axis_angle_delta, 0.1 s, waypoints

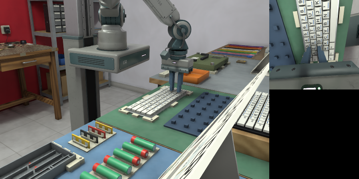R 454 -154 33, 1 1 -100, -99 12 -1, 20. Base. Camera 712 -972 324, -45 83 -33, 88 48 1

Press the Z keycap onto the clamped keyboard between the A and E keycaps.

position: 0.0 0.0 0.0; rotation: -0.10 0.12 0.99 0.5; gripper: 0.0
base: 0.0 0.0 0.0
